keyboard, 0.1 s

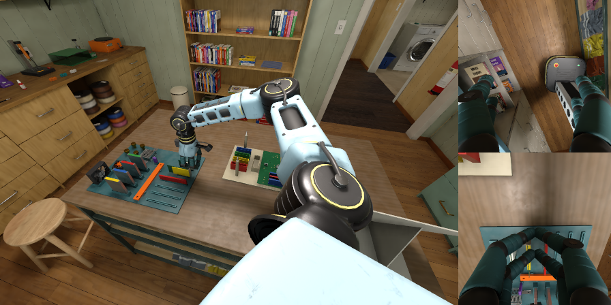R -147 533 478, 0 100 0, -26 0 -97, 0, tips 19 -5 131, 19 7 132, -19 6 132, -19 -6 131. L -408 427 -233, 0 100 0, 58 0 82, 112, tips 19 66 131, 19 -66 131, -19 -66 131, -19 66 131. Base. Head -55 44. Camera 658, 0 70 72, 100 0 0

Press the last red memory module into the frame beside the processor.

R> a14 f4 s1 thumb 0 -5 1 index 0 5 1 middle 0 5 1 ring 0 -5 1 L> d1
